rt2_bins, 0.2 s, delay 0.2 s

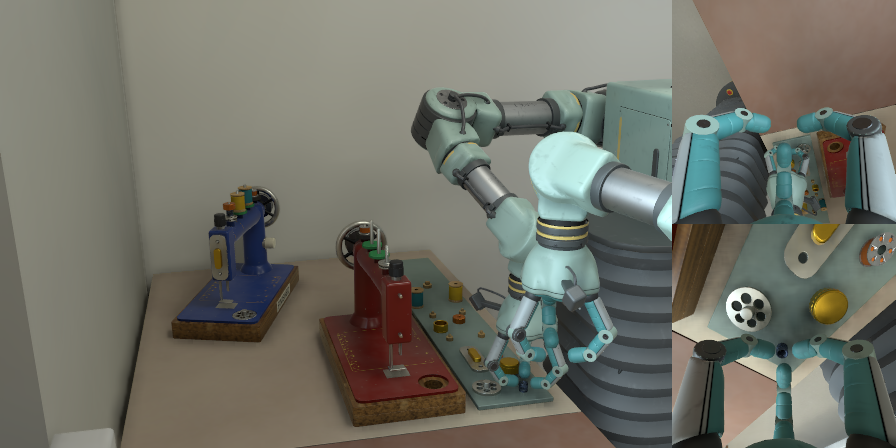R 322 107 21, 0 0 -100, -99 -17 0, 22, tips 0 -19 132, 17 9 132, -17 10 133. L 359 302 168, 0 0 -100, 95 30 0, 33, tips 0 24 133, 21 -12 132, -21 -12 132. Base. Camera 711 1112 600, -10 -95 -29, -99 11 -3

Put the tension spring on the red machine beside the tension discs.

0 128 128 127 128 128 128 235 128 129 128 127 127 128 129 127 128 128 128 128 128 128 128 195 128 128 128 128 128 128 128 128 128 128 128 128
